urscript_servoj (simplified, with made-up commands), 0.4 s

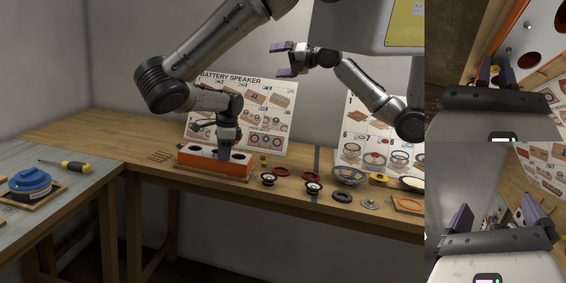R joints -8 11 -23 137 12 -47 -125, 410 -71 362, 83 52 -21, 12 -54 -83, 94. L joints 32 38 -79 105 40 -76 -52, 346 162 75, 0 0 -100, 87 -49 0, 20. Torso joints 552. Base. Camera -474 742 519, 78 -50 -37, -52 -85 7
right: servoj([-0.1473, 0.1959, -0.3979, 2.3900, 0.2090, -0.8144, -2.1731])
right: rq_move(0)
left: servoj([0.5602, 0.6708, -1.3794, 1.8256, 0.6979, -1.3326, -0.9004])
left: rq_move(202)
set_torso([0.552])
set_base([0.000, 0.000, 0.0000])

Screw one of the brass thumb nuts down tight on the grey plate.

right: servoj([-0.1453, 0.1956, -0.3975, 2.3938, 0.2094, -0.8204, -2.1721])
left: servoj([0.7461, 0.6752, -1.6255, 1.8231, 0.7690, -1.2293, -1.7040])
left: rq_move(218)
set_torso([0.550])
